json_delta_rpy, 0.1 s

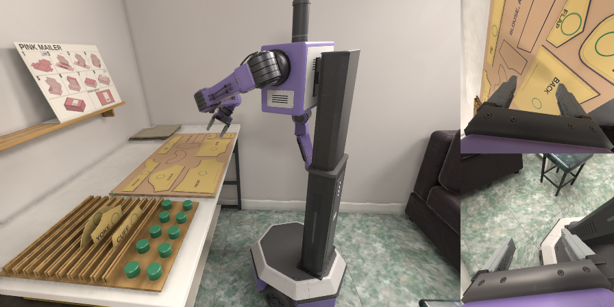R -78 -293 466, -65 14 -75, -1 98 19, 94. L 519 34 882, 37 44 -82, -52 -64 -57, 80. Base. Camera -329 927 1286, 58 -70 -41, -79 -62 -7

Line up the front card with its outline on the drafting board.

{"left": {"position": {"x": -10.5, "y": 16.4, "z": -1.4}, "rotation": {"roll": -1.2, "pitch": 0.8, "yaw": 3.5}}}
